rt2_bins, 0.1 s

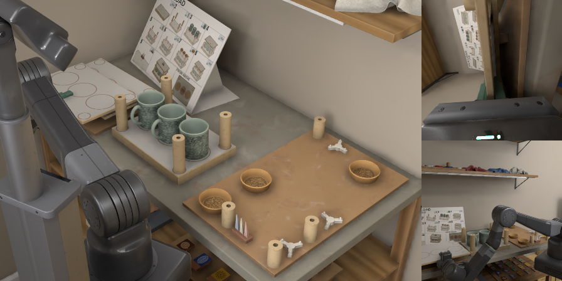R 554 544 60, 95 -31 -3, -3 0 -100, 10. Base. Camera -771 -671 1142, 72 38 -58, 47 -88 1

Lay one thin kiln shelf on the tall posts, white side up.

0 127 125 144 128 127 127 255 128 128 128
